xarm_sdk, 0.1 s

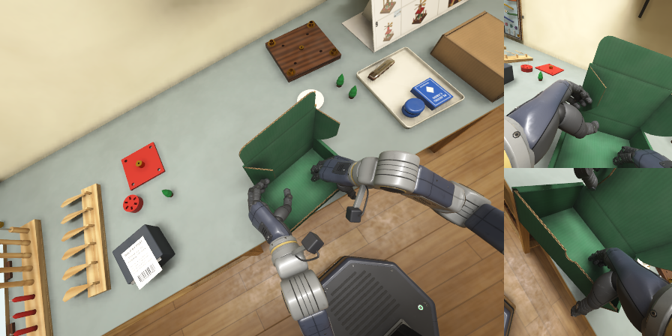R 481 -121 825, -12 -6 -99, 95 28 -13, 96, tips 15 -12 123, 21 105 124, 4 106 126, -12 106 122, -28 104 102. L 556 19 940, 49 -70 -52, -86 -47 -19, 40, tips 15 -19 124, 21 -73 125, 4 -75 125, -13 -76 122, -27 -78 109. Base. Camera 413 84 1484, 38 -9 -92, -62 -77 -18
right.set_servo_cartesian([481.5, -121.3, 825.4, -172.3, 1.2, 106.7])
right.set_gripper_position(850)
right.move_thumb(14.9, -12.3, 122.8)
right.move_index(21.1, 105.5, 123.9)
right.move_middle(3.8, 106.0, 125.7)
right.move_ring(-12.3, 106.5, 121.8)
right.move_little(-27.7, 104.0, 102.4)
left.set_servo_cartesian([555.9, 19.4, 939.6, -160.0, -56.3, -78.5])
left.set_gripper_position(356)
left.move_thumb(15.1, -18.7, 124.4)
left.move_index(21.2, -72.9, 124.8)
left.move_middle(3.7, -74.9, 125.5)
left.move_ring(-12.6, -75.7, 122.0)
left.move_little(-27.3, -77.7, 109.1)
base.move(0.0, 0.0, 0.0)

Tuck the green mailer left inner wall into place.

right.set_servo_cartesian([478.9, -125.4, 806.5, -167.1, 0.9, 105.6])
right.move_thumb(15.0, -12.8, 122.7)
right.move_middle(-2.2, 109.9, 126.7)
right.move_little(-27.6, 104.0, 102.6)
left.set_servo_cartesian([564.7, 3.8, 938.7, -156.9, -55.9, -76.1])
left.set_gripper_position(355)
left.move_thumb(15.1, -18.8, 124.8)
left.move_index(21.5, -72.5, 124.8)
left.move_middle(3.7, -75.6, 125.1)
left.move_ring(-12.6, -76.2, 121.9)
left.move_little(-27.3, -77.2, 109.5)
base.move(0.0, -0.1, 0.0)
